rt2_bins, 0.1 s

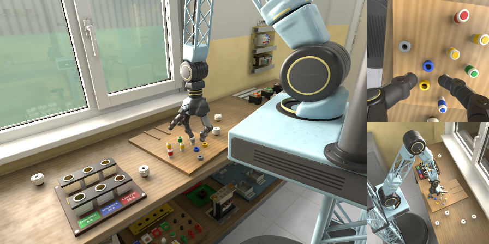R 465 -27 95, 0 0 -100, 100 -1 0, 35, tips 0 -30 176, 30 125 157, 0 28 178, -30 125 157. Camera -50 644 544, 60 -69 -41, -77 -64 -5

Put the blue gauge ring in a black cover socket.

0 128 129 123 128 128 128 195 128 128 128 128 128 128 128 128 128 128 128 128
